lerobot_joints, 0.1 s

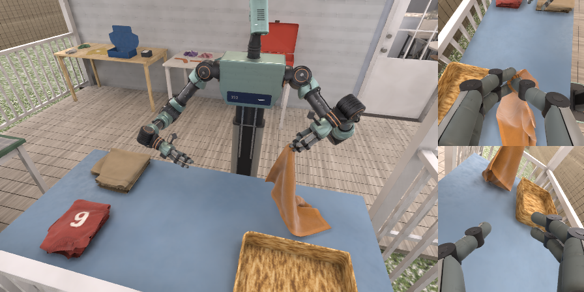R joints 8 39 96 104 -82 -16, 490 -223 1062, 17 91 -38, 86 5 51, 53, tips 0 -35 146, 12 34 147, -12 35 147. L joints 33 40 114 90 -102 50, 496 215 1227, 23 -70 -68, -97 -19 -13, 0, tips 0 7 145, 12 -1 146, -12 -3 147. Torso joints 797. Base. Camera 1268 73 1761, -79 -16 -59, -20 98 1
{"right_j1.pos": 8.1, "right_j2.pos": 38.9, "right_j3.pos": 96.4, "right_j4.pos": 104.4, "right_j5.pos": -81.7, "right_j6.pos": -15.9, "right_grip.pos": 42, "right_thumb_x.pos": 0.0, "right_thumb_y.pos": -35.3, "right_thumb_z.pos": 145.5, "right_index_x.pos": 11.5, "right_index_y.pos": 34.5, "right_index_z.pos": 146.7, "right_middle_x.pos": -11.5, "right_middle_y.pos": 34.5, "right_middle_z.pos": 146.7, "left_j1.pos": 33.5, "left_j2.pos": 39.6, "left_j3.pos": 113.9, "left_j4.pos": 89.5, "left_j5.pos": -101.7, "left_j6.pos": 50.3, "left_grip.pos": 0, "left_thumb_x.pos": 0.0, "left_thumb_y.pos": 6.8, "left_thumb_z.pos": 144.5, "left_index_x.pos": 11.5, "left_index_y.pos": -1.1, "left_index_z.pos": 146.0, "left_middle_x.pos": -11.5, "left_middle_y.pos": -2.7, "left_middle_z.pos": 146.6, "t1.pos": 796.8, "forward.pos": 0.0, "left.pos": 0.0, "turn_left.pos": 0.0}

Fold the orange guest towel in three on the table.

{"right_j1.pos": 7.4, "right_j2.pos": 41.0, "right_j3.pos": 96.0, "right_j4.pos": 108.0, "right_j5.pos": -81.0, "right_j6.pos": -16.9, "right_grip.pos": 42, "right_thumb_x.pos": 0.0, "right_thumb_y.pos": -35.9, "right_thumb_z.pos": 145.4, "right_index_x.pos": 11.5, "right_index_y.pos": 34.7, "right_index_z.pos": 146.7, "right_middle_x.pos": -11.5, "right_middle_y.pos": 34.7, "right_middle_z.pos": 146.7, "left_j1.pos": 35.3, "left_j2.pos": 36.2, "left_j3.pos": 115.3, "left_j4.pos": 91.1, "left_j5.pos": -100.6, "left_j6.pos": 48.8, "left_grip.pos": 0, "left_thumb_x.pos": 0.0, "left_thumb_y.pos": -23.7, "left_thumb_z.pos": 123.7, "left_index_x.pos": 11.5, "left_index_y.pos": 24.4, "left_index_z.pos": 129.9, "left_middle_x.pos": -11.5, "left_middle_y.pos": 23.3, "left_middle_z.pos": 130.6, "t1.pos": 796.8, "forward.pos": 0.0, "left.pos": -0.2, "turn_left.pos": 0.0}
